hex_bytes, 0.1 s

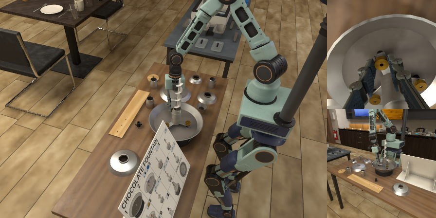R 88 941 998, 2 98 -20, 100 -1 6, 25. Base. Camera 1777, 3 69 72, 100 -4 0

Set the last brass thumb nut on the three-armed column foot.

800800800800800800DA5800800800
